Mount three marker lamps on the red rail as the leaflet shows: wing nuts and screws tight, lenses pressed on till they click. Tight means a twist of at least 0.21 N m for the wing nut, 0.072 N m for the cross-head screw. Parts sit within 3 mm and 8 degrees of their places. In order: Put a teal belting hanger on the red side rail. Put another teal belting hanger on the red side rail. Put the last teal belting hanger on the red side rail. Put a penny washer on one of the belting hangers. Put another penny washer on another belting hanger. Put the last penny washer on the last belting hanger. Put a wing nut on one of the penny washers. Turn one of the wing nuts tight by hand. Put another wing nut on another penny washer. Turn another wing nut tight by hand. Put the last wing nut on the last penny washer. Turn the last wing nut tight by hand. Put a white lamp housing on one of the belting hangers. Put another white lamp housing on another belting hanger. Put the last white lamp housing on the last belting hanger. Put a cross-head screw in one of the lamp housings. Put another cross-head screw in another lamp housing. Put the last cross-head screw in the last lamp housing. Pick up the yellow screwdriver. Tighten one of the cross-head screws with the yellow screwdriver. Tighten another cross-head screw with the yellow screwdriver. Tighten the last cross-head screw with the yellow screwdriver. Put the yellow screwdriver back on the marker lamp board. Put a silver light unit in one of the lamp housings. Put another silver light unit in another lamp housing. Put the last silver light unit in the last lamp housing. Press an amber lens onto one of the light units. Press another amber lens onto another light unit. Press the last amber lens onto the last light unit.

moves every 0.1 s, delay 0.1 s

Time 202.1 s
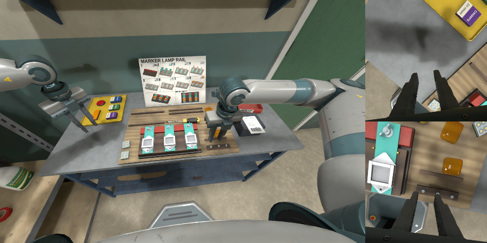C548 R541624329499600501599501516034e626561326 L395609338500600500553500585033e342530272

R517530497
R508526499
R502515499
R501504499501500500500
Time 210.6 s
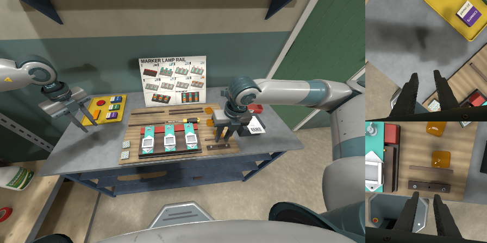C548 R546621328500600500600500507031e631559322 L395609337500600500553500585033e342530271

R520526502500500499503
R509529500500500499500e504512493
R502524500e501509498
hold
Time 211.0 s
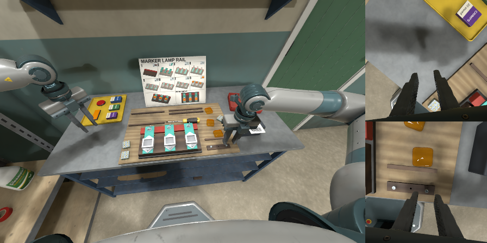C548 R555631329500600500600500506034e639563313 L395609338500600500553500585033e342530272

R500504499
hold
hold
hold
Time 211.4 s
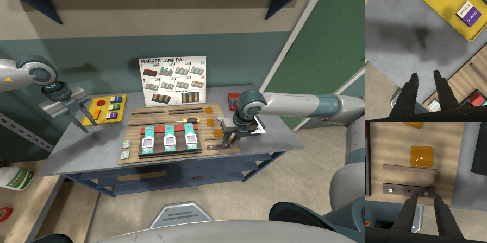C548 R555633329500600500600500506034e639564313 L395609338500600500553500585033e342530272

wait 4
R499499500
hold
hold
hold
R500503499500497500489
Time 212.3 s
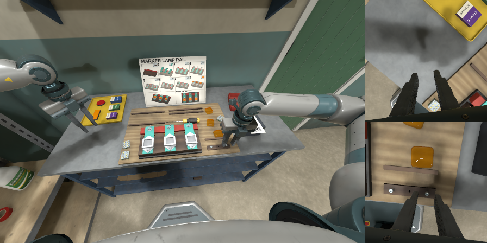C548 R555633330500600500600500506034e639564313 L395609338500600500553500585033e343530272

R500507499500495500500
R501511499
R501512499
R501509499
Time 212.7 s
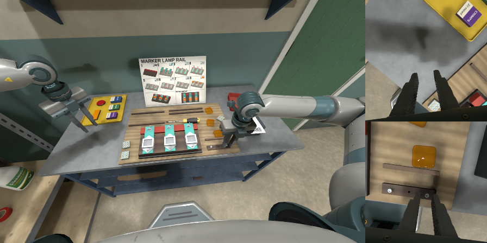C548 R555637330500600500599500510023e638566313 L395609338500600500553500585033e342530272

hold
hold
hold
R500499499500500500484
hold
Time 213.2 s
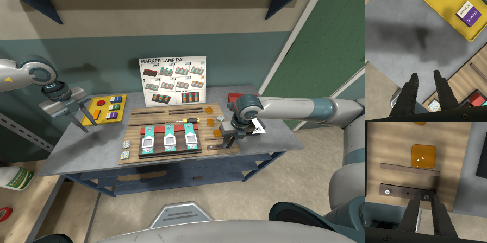C548 R555638330500600500599500510023e638566313 L395609338500600500553500585033e342530272

hold
hold
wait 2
R500485499
R499469499
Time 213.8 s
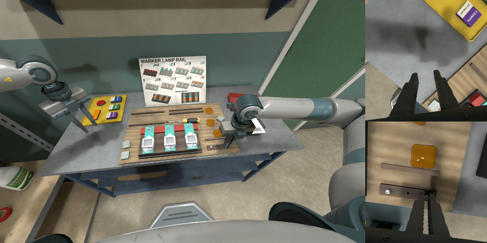C548 R555638330500600500599500510008e638566313 L395609338500600500553500585033e342530272

R495454499
R488451497
R472461495
R457476493e459487540
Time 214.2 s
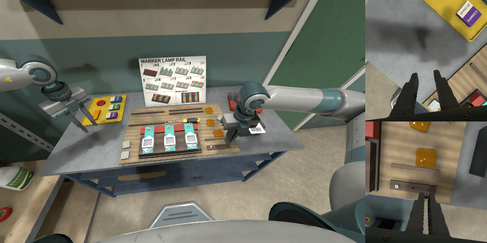C548 R552622329500600500599500510008e635559318 L395609338500600500553500585033e342530272

R446490492
R442496491
R441499490
R442499490
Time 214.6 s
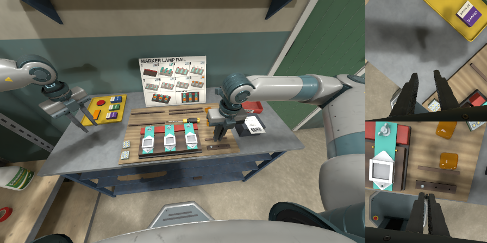C548 R536618327500600500599500510008e620557331 L395609338500600500553500585033e343530272

R446502491
R453507492
R467515494
R482521496
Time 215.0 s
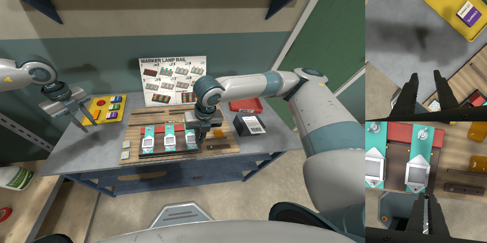C548 R516619324501600500599499510008e598558343 L395609337500600500553500585033e343530271

R494517498
R500508499
hold
hold
